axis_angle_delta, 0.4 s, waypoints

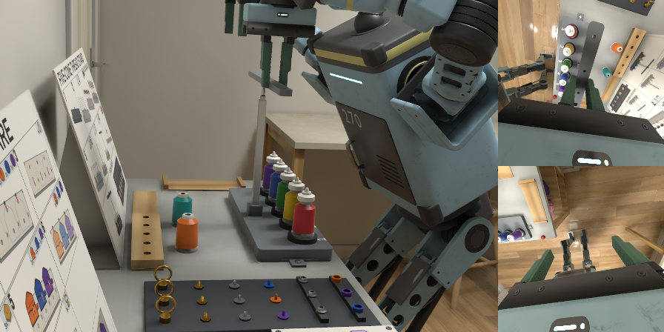R 406 -148 336, 0 0 -100, 0 -100 0, 110. L 480 355 274, 0 0 -100, 99 -12 0, 19. Base. Camera 821 1285 383, -30 -92 -25, -95 30 7

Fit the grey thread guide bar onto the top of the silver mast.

right position: 0.0 0.0 0.0
left position: 0.6 -0.1 -1.8; rotation: -0.44 -0.89 -0.11 0.1; gripper: 0.8
base: 0.0 0.0 0.0
